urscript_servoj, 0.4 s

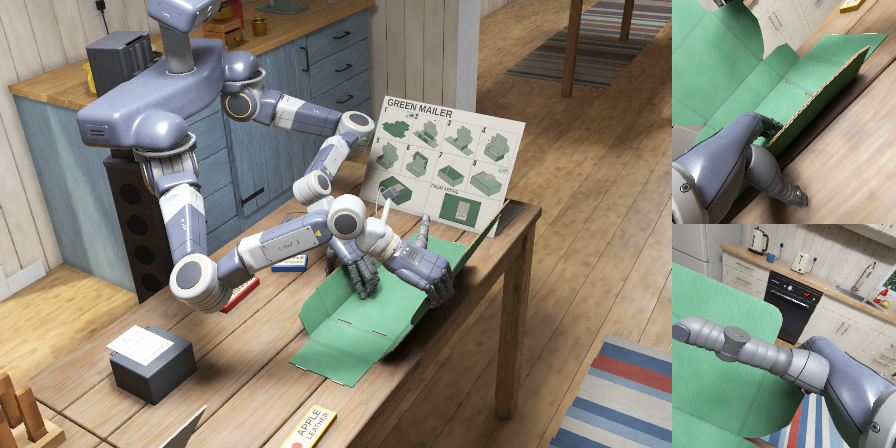R joints 51 69 -60 77 51 -63 37, 664 -320 176, 25 27 -93, 94 -30 17, 30, tips 122 1 32, 20 47 120, 4 44 115, -11 42 111, -26 46 102. L joints 7 69 -96 97 34 -69 67, 421 -108 17, 1 0 -100, -85 52 -1, 96, tips 15 12 123, 21 -104 125, 4 -107 126, -13 -107 121, -28 -105 102. Torso joints 480. Base. Camera 798 -1385 959, -25 83 -50, 96 26 -6
servoj([0.8973, 1.2055, -1.0477, 1.3414, 0.8844, -1.0982, 0.6514]) # right
rq_move(176) # right
set_thumb([0.122, 0.001, 0.032]) # right
set_index([0.020, 0.047, 0.120]) # right
set_middle([0.004, 0.044, 0.115]) # right
set_ring([-0.011, 0.042, 0.111]) # right
set_little([-0.026, 0.046, 0.102]) # right
servoj([0.1258, 1.1976, -1.6814, 1.6873, 0.5888, -1.2116, 1.1755]) # left
rq_move(0) # left
set_thumb([0.015, 0.012, 0.123]) # left
set_index([0.021, -0.104, 0.125]) # left
set_middle([0.004, -0.107, 0.126]) # left
set_ring([-0.013, -0.107, 0.121]) # left
set_little([-0.028, -0.105, 0.102]) # left
set_torso([0.480])
set_base([0.000, 0.000, 0.0000])

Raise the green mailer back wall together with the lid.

servoj([1.0042, 1.2375, -1.0072, 1.5561, 1.0760, -1.3628, 0.7554]) # right
rq_move(187) # right
set_thumb([0.122, 0.000, 0.031]) # right
set_index([0.020, 0.042, 0.117]) # right
set_middle([0.005, 0.040, 0.112]) # right
set_ring([-0.011, 0.042, 0.110]) # right
set_little([-0.020, 0.046, 0.101]) # right
servoj([0.1165, 1.1948, -1.6802, 1.6517, 0.6367, -1.2039, 1.1452]) # left
set_index([0.021, -0.106, 0.124]) # left
set_middle([0.005, -0.111, 0.126]) # left
set_ring([-0.012, -0.108, 0.121]) # left
set_base([0.000, 0.000, -0.0001])
